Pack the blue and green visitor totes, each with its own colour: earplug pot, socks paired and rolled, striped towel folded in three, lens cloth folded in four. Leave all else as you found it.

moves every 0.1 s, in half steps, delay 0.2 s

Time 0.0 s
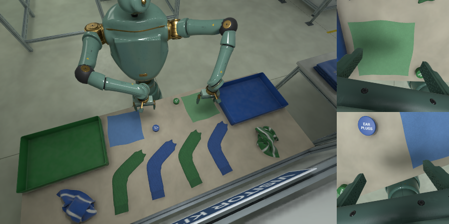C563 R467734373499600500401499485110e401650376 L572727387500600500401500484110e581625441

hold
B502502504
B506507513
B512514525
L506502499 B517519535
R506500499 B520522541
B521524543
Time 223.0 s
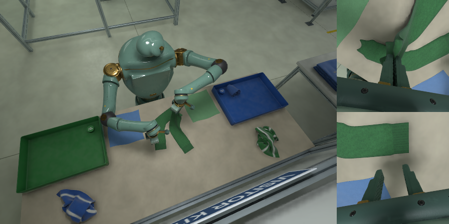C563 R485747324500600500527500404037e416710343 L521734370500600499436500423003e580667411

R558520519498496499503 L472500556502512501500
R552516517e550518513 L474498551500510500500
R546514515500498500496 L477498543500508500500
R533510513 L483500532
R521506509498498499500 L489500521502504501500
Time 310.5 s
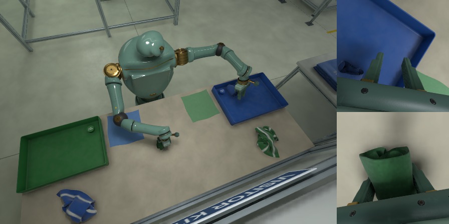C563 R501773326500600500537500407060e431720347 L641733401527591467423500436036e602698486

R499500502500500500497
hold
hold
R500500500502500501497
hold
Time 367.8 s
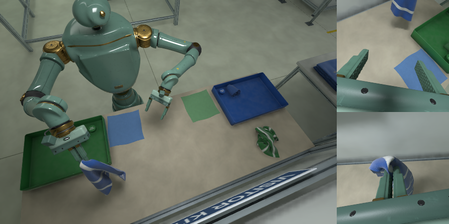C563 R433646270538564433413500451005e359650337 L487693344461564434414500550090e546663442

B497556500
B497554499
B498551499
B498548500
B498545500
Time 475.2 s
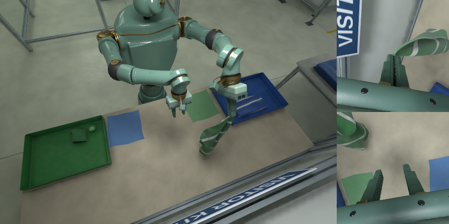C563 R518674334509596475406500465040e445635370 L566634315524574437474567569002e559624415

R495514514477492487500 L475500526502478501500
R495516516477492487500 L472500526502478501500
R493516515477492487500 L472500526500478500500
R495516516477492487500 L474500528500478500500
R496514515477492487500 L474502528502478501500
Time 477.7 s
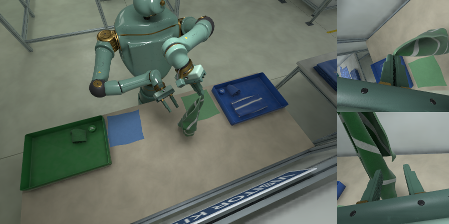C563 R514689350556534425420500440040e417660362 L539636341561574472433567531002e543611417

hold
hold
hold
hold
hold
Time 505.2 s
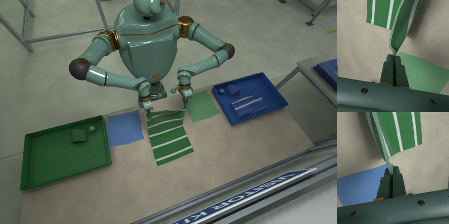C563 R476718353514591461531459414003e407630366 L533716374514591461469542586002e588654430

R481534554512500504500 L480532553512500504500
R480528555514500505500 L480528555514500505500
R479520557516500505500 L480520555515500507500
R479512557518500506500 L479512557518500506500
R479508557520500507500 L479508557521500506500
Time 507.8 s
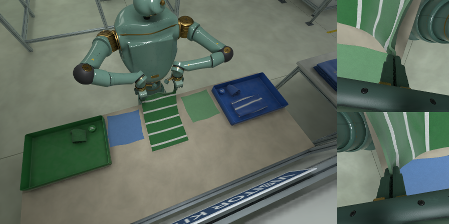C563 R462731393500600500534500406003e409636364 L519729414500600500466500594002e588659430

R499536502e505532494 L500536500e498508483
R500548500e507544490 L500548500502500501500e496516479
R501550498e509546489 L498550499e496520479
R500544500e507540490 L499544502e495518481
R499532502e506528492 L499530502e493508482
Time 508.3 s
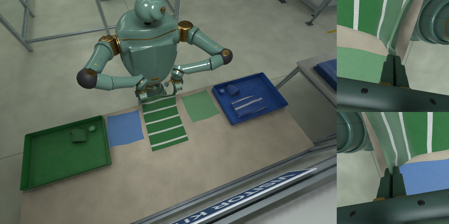C563 R462739393500600500534500406003e410642363 L519737413500600500466500594002e588661427

Re505510496 L499514502e494490488
L500502500500500500500
hold
hold
hold
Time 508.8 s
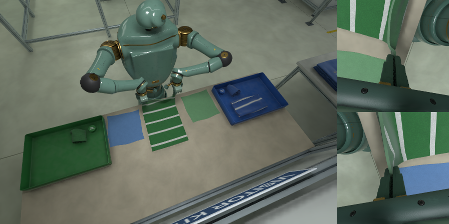C563 R462745393500600500534500406003e412648362 L519742413500600500466500594002e587662424

hold
R501502496504500501500 L501504496504500501500
R502506491509502502500e478520496 L503506490508500503500
R503510482516502502500e472530496 L504510478514502505500
R504512475521502506500e475534496 L507512468520502507500
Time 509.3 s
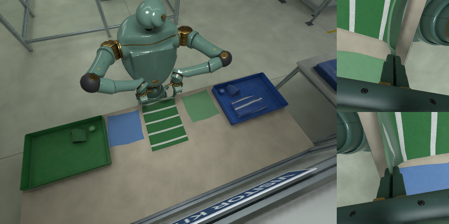C563 R462745392499600501534502406003e412648361 L519743413500600502466498594002e587662424

R506514469521502506500e487526497 L508512463520502507500
R506514469519502505500 L510514465518502506500
R509512469518502506500 L510514465518502506500
R509512469518502506500 L511514463517502508500
R510512467516502505500 L512514461515502507500
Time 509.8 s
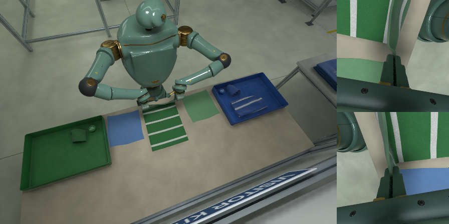C563 R463749385495598518532519407003e407655361 L521746404494598518468481593002e587666423

R508514466516502505500 L511514463515500507500
R507514468516500505500 L510514465515500504500
R509514469515500504500 L510516465516502505500
R509516469514500505500 L510520465514502505500
R509518469514500505500e520536497 L510520465514500505500
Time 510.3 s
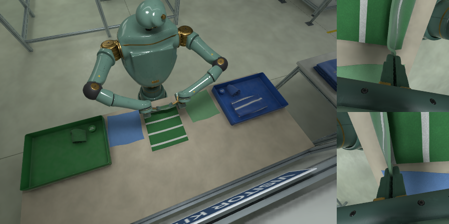C563 R466752376490594533529534411003e410661360 L524750395490594532470466589002e583671420

R509520469515500504500e517546498 L508522466514500505500
R508522470515500504500e520544500 L508524466514500505500
R508522470514500505500e526538502 L508524466512500504500
R508520470512500504500e528538504 L510524467513500503500
R508520473512500504500e526544505 L509524469512500504500
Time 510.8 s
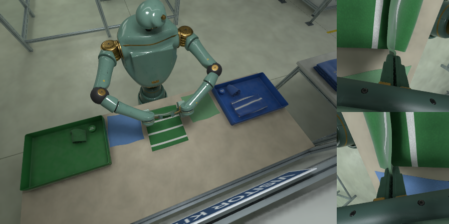C563 R468758368486588545528547416003e415671359 L527756385485588544473453584002e576678415

R505522474510500503500e528540506 L508524470510500503500
R505522476508500503500e527540508 L507524475506500502500
R506522479504500501500e521538509 L506524479504500501500e463538492
R503522482503500502500e521534509 L507524480503500500500e462544496
R503520482503500502500 L506524479503500500500e458540496
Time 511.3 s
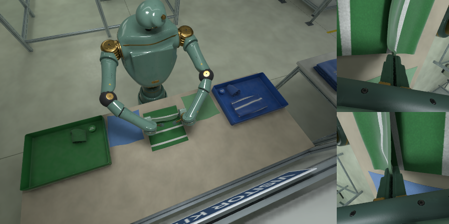C563 R470763361483583553526555421003e422681361 L529762377483583552475445579002e564685410

R503516487 L505520484e464528495
R502512491 L503514490502500501500e471520495
R501504496500500500500 L501506496
hold
hold
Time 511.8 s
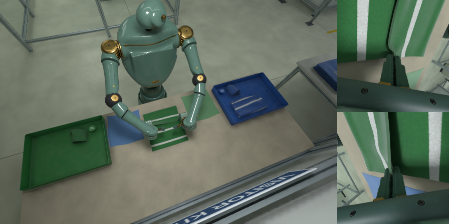C563 R471768357483582554525557422003e427688362 L530767373482582554475443578002e555694409

R499500502
hold
R500500500 L501500498498500499500
R502500497497500498515 L502500494497500498514
R502500494494500498506 L503500492494500498507
R500498493491500498512 L503498492492500497507
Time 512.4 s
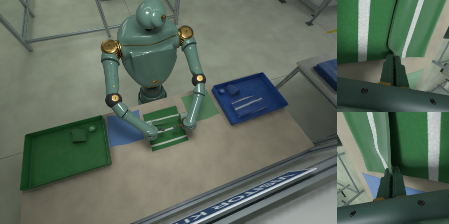C563 R471768357483582554525557422003e428688363 L530768373482583554475444579002e555694409

R501498496491500498500 L503498492492500497500
R502498494492500497507 L502498494492500497507
R500498493492500497500 L500498493491500498500
R502496491490500497504 L502498491490500497504
R505492484486500495500 L505492484486500495500
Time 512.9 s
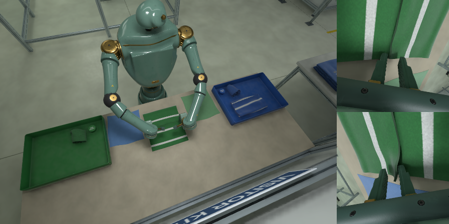C563 R471768355485586548527551418022e425687362 L531768371485586548473449582022e557693409

R508488473482500494503 L507488475482500494503
R510484465479500494500 L510482467479500494500
R512480461478500493500 L510480465478500493500
R511472456478500493500 L509470462478500493500
R511464456478500493504 L510464465478500493504
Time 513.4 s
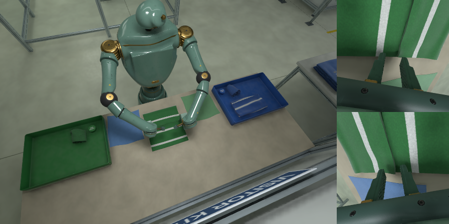C563 R473765348489593535529537412029e422683361 L533765364489593535471463588029e561690410

R512456451478500493500 L509456462478500493500
R513454454479500494500 L508454463479500494500
R512452451479502494500 L509452462479500494500
R511454453480502493503 L510454465480500493503
R509462462482500494500 L506460469482500494500
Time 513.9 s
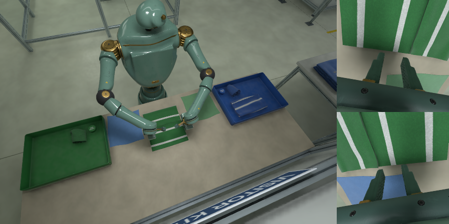C563 R476755336495598517531517406033e420676360 L535755354495598516470483594033e566683410

R508470470486500495500 L504470478488500496500
R505482484 L504484488494498498500
hold
L500498500
hold
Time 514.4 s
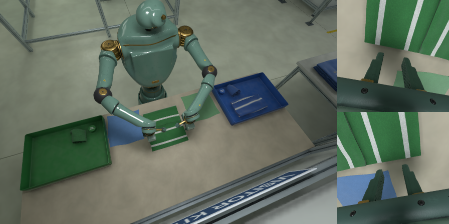C563 R478748328499600506530506405036e419672359 L536748348499600505469494595036e568678410

R500500503 L499500502
R500512503e496526499 L499512502e504520501
R499530502e491558495 L499530502e509550502
R497548500502500501500e488582493 L502548501e512574501
R498554499e490584493 L501554498e511578499
R500554500e492580491 L500556500e510574497
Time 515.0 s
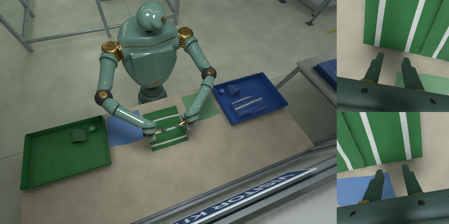C563 R478752329499600506530506405036e418677359 L536752348498600505469494595036e568682410

R502546501e492570491 L499546502e512564497
R499540502e490562490 L500538503e514556495
R499528502e489552489 L502526501e516548495
R499512502497500500500e490534493 L499512502e512532497
R500498500e495514496
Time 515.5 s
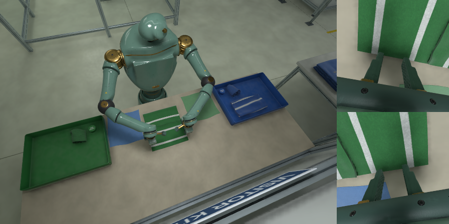C563 R478765328499600506530506405036e415697357 L537764348498600505469495595036e571700409

hold
L499500502500502500500
hold
L500502500500500500500
R502502494 L502502494
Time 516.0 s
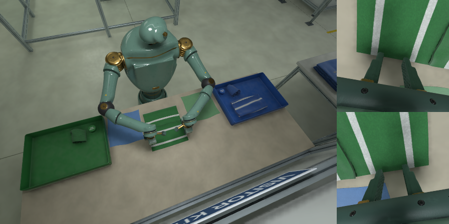C563 R478765328499600505530505405036e414701356 L536765348499600505469495595036e573704409

R505504486503500500500 L505502486
R509508472 L509506469502500501500
R513510460504498501500 L511510456
R513510454 L512512451503500502500
R514510455502500501500 L514510453
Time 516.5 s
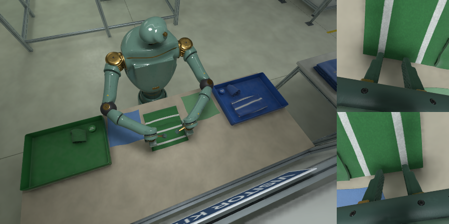C563 R480766324499600506530507405036e417702356 L538766343498600506469494595036e570704407

R511508463502500501500 L512508461502500501500
R508506476 L508504473
R504502488 L503502487
R501500496
hold
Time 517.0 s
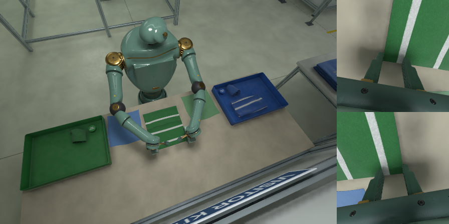C563 R483769315497600509531510405036e430703357 L541768334496600509469491595036e555704400

hold
R500504500 L500504500
R500510500 L500510500
R500516500 L499516502
R500518500 L499520502
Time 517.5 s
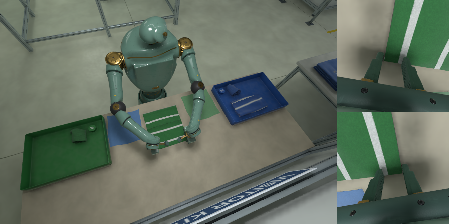C563 R483769314497600509531509405036e431703357 L541769333497600508469491595036e554704400

R500518500 L502518501
R500514500 L500514500
R500508500
hold
hold
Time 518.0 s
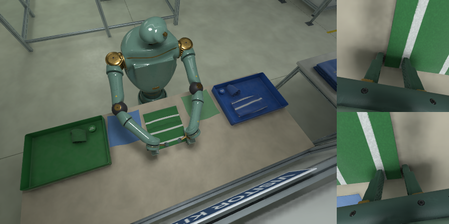C563 R483773314497600509531509405036e432705358 L541773333497600508469492595036e552706400

R500506503500500500495 L498504503500502500495
R499506504 L498504506
R498506506500500500495 L498504506500500500495
R498506509 L498504509
R495504509500500500495 L498504509500500500495
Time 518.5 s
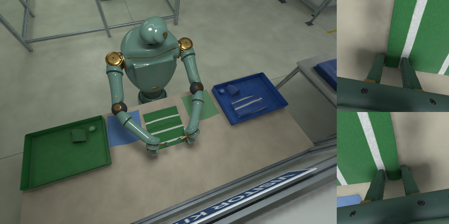C563 R483773314497600508531508405026e432705358 L540773334497600507470492595026e553706400

R497504510 L498504509498500499500
R497506508498500499495 L500504507498500499495
R497504508 L498504509
R497506508498500499495 L500504507498500499495
R497506508 L500504507
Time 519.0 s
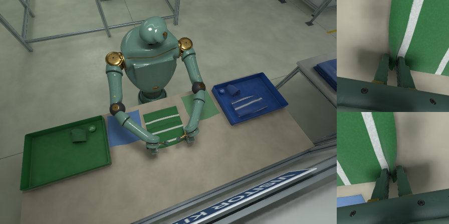C563 R482773316498600507531507405016e429706357 L540773335498600506470493595016e557707402

R497506508500500500497 L498504506498500499497
R497506508499500502500 L498504506
R496506505499500502497 L499506504500500500497
R498506503
hold
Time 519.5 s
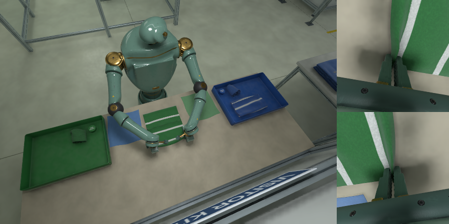C563 R482773317498600506531506405004e426706357 L539773337499600505470495595004e560707403

hold
R496498505498500499500 L499498504498500499500
R497488508497500498504 L498488509496500499504
R496474512494500498500 L497474513494500498500
R495462516494500498500 L497460518494500498500
R491456521494500498500 L494456521494500498500
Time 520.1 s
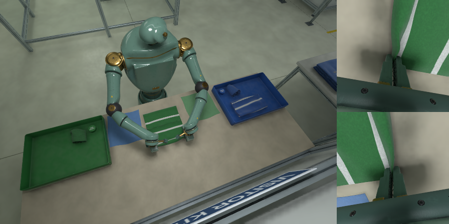C563 R481772318499600504531504405004e424706357 L539772338499600503470497595004e562708404

R490458523494500498500 L492458524494500498500
R489462527493500500500 L491462528494500498500e538478516
R490468533493500500500 L489466534494500498500e538478519
R489470537494500498500 L488470539494500498500
R488470539494500498500 L488472539494500498500
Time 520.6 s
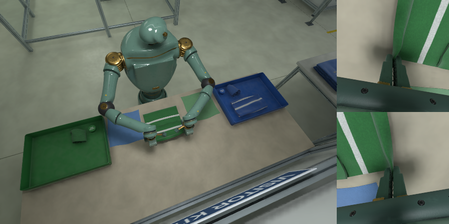C563 R479762324501600497531497405004e414700355 L537762344501600497470503595004e572703408

R488474539494500498500 L488474539494500498500
R487476540494500498500 L488476541496500499500
R486480542496500499500 L487480543496500499500
R486484545496500499500 L486484545496500499500
R486488545496500499500 L486486545494500498500
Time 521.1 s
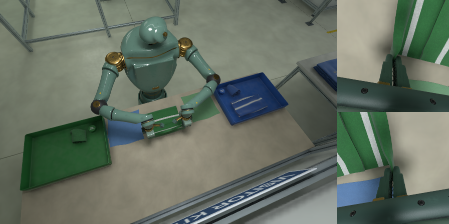C563 R476755334503600491531491405004e405696356 L534755354503600491470509595004e581699413

R486488545494500498500 L486486545494500498500
R486488545494500498500 L486488545497500498500
R486490545496500499500 L486492545497500498500
R486496545496500499500 L485498546494500498500
R485500546496500499500 L485500546494500498500
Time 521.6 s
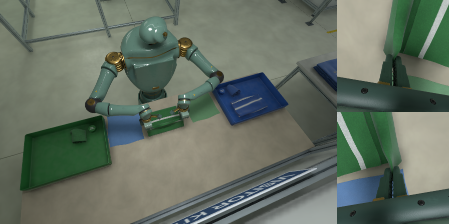C563 R473752346505599486531486406004e399694357 L531752365504599486470514594004e586696417

R485502546494500498500 L486502547494500498500
R485502546494500498500 L485502546
R486504545494500498500 L486504545495500496500
R487508546494500498500 L486508545495500496500
R486514545494500498500 L486514545494500498500
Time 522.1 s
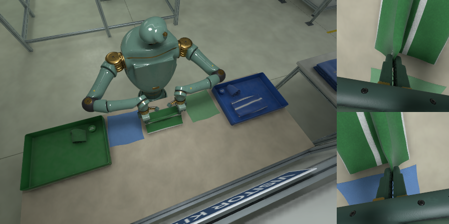C563 R469752357507598482531480407004e394693358 L527752377506598481470520593004e589695420

R487518543494500498500 L487518543494500498500
R487520540494500498500 L487520540492500497500
R488522539493500500500 L487524540492500497500
R489528534493500500500 L488528536492500497500
R492534530491500498500 L492532530492500497500e495534504
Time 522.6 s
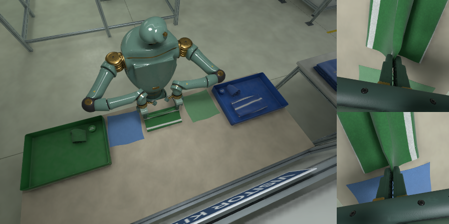C563 R465756368509597476530475408004e392696359 L523756388508597475471526592004e589697420

R492538524492500497500 L493538525492500497500
R494538521492500497500 L494540521492500497500
R495530516492500497500 L495532514493500500500
R497522510494500498500 L497522510496500499500
R499510504
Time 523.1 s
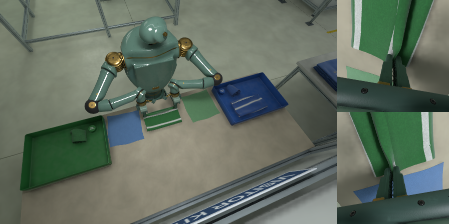C563 R463765375510595470530468410004e393703360 L521765395510595469471533590004e587705421

R499504502 L499502502498500499500
L500500500
hold
hold
R498498506503500502500 L498498506504500501500
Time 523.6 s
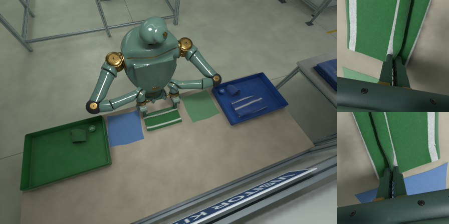C563 R463767376511594468529467410004e393706361 L521767396510594468471534589004e587708421

R497498510508500503509 L496498512508500503509
R497498513512500504500 L495498514512500504500
R496498515515500504514 L496498515514500505515
R496500512512500504505 L496498512512500504505
R497500508510500503497 L497498508510500503497
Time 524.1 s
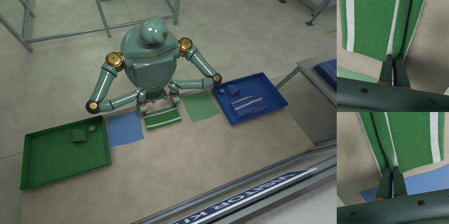C563 R463767378509596474530473409018e394705361 L520767398508596474471528591018e587707421

R498500506508500503505 L498498506509500502500
R498498506506500502506 L498498506508500503505
R497498510509500502500 L497498510508500503500
R495498514510500503500 L496498515510500503500
R490498523515500504500 L493496522515500504500
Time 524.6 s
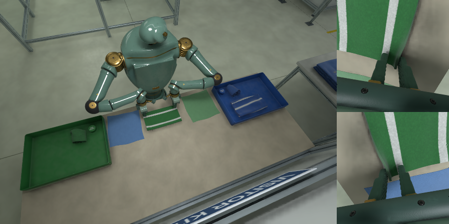C563 R462767380506598482531481407022e393704361 L519767400506598482470519593022e588706421

R490496530518500506500 L490496530518500506500
R491492528518504506500 L490492530515496507500
R493486522514508505500 L493486522514492505500
R496478512510516503500 L496476512510486503500
R499472504507520500500 L498472506508480503500
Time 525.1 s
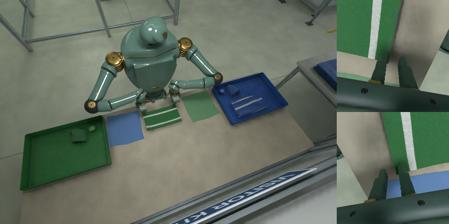C563 R460766386502600496529495405022e393702360 L518766406502600494468506595022e588705421

R501472498504524501500 L500472500505476504500
R501478496504526501505 L501478498503472502505
R502486494506530499500 L502486494503468502500
R502494491505534496500 L502496491504466505500
R503500490505536496500 L503500490502466507500
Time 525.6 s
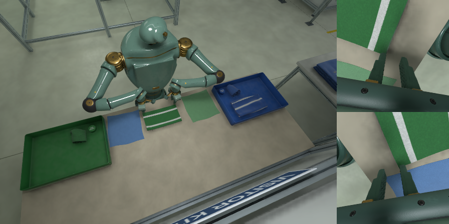C563 R460760386500600501510501400027e393697359 L518760407499600500449500586027e589699420

R505500491504536498500 L505500491501466506500
R505500491504534498500 L505500491502466504500
R503500490505534496503 L503500490502466504503e507506510
R502500491505534496500 L503500490502464504500
R503498492505534496500 L503498490501464506500
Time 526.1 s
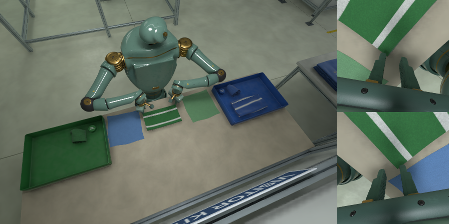C563 R461760383504600505478506403028e390696360 L518760404494600501425495566028e591698423

R505498491504536498500 L503498490502466507500
R503500490504536498504 L503500490502466507504
R503500490505534496500 L503500490502466504500
R503500490505534496500 L503500490502464504500
R503498490505536496500 L504500488501464506500
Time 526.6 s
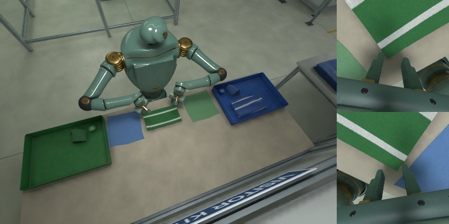C563 R461760381508599507449511415034e387696361 L519760401489599500409490539034e593698425

R503498490502536497503 L504500488502464507503
R505498491502534497500 L503500490502466507500
R505500491505534496500 L503500490502466504500
R504500488505536496500 L503500490502466504500
R504500488505534496504 L503498490501466506504
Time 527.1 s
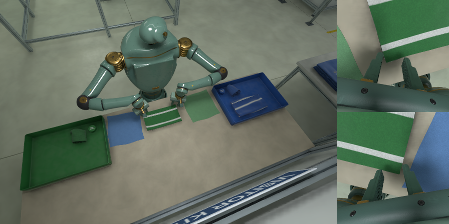C563 R463760378514599508425515435037e385695363 L520760398484599498402484509037e595698428

R503498490505534496500 L506498489501466506500
R503498490504534498500 L506500489502466504500
R503498492504530498500 L503500490502470504500
R502500494502522497500 L500500493502478504500
R501500496501512498500 L500498497500488503500
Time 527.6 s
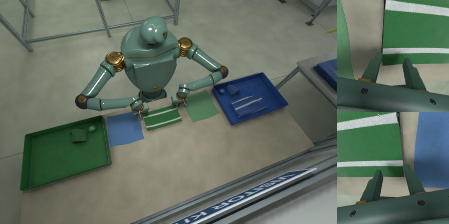C563 R464760375518598508410520462041e382695364 L521760395481598495404481478041e596698430

R500498500500504500504 L500498500500496500504
R500498500
R500500500500500500497 L500500500500500500497
R500500500
hold
